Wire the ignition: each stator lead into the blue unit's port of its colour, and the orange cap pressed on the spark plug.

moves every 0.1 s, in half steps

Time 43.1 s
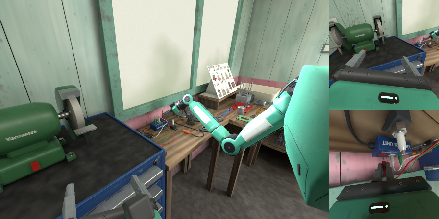C523 R499615492420558514484501401011e596622418 L472564305446508584581534548110e555634273

R502510499
R502512499
R502512499
R502512499e495500494
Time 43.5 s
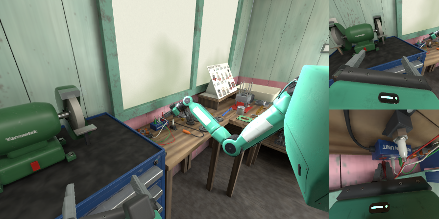C523 R499618492419557514484501401011e597623418 L473564305446508584581534548110e555634273

hold
hold
hold
R502510499
R502518499
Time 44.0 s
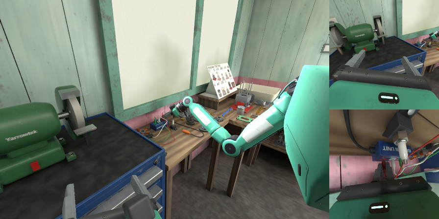C523 R499619492419557514483501401011e597623417 L472564305446508584581534548110e555634273

R502522499
R502528499
R501530497
R501536497
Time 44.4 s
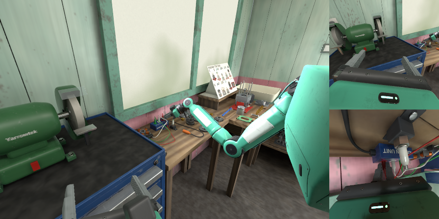C523 R499620492418555515483502401011e598624416 L473564304446508584581534548110e556634273

R501538497
hold
hold
hold
R501528497
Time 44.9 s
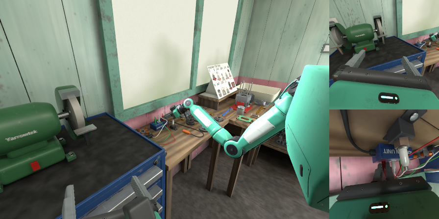C523 R499620492417554515483502401011e598624416 L473564304446508584581534548110e556634273

R501516497
R501504497
R501494497
R502492499
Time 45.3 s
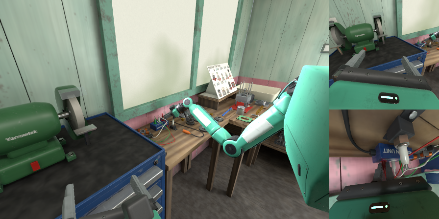C523 R499620492419557514483501401011e597624417 L472564305446508584581534548110e555634273

hold
hold
hold
R503494497500500500510
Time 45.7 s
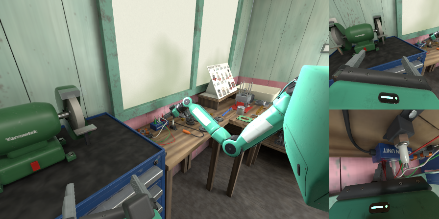C523 R499620492420558514483501401012e597623417 L472564305446508584581534548110e555634273

hold
R504498498
R506498499
R518484496
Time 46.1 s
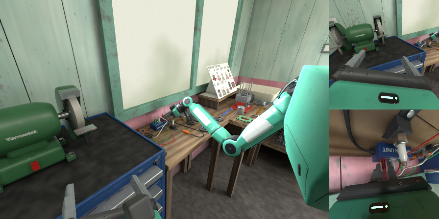C523 R500619492420558514484501401021e597623417 L472564305446508584581534548110e555634273

R532468492502498499500
R535466491509492496500
R533474490516484493500e518504516
R530478489522478490500
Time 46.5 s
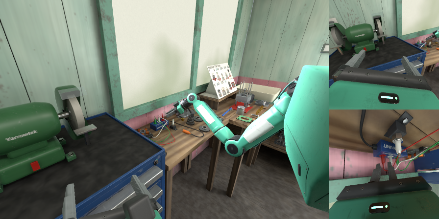C523 R507613490421560513492510401021e601625419 L472564305446508584581534548110e555634273

R529480487524476489500
R528482485526474490500
R528482485526474490515
R526484486525476488500
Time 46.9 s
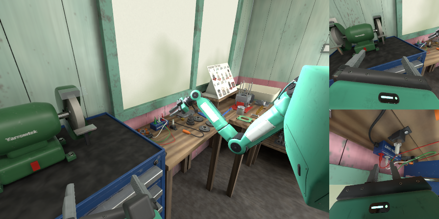C523 R512609487424564511509527404034e608625425 L472564305446508584581534548110e555634273

R526486484527476488500
R526488484527474488500
R526488484525474488500
R525488482525474488500e525494521
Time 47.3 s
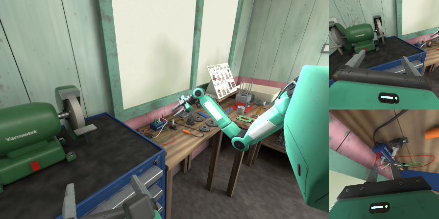C523 R518606483429569510533546417036e615624431 L472564305446508584581534548110e555634273

R525490482525476488500
R522492481525476488500
R523494483525476488500
R523496483527474488500
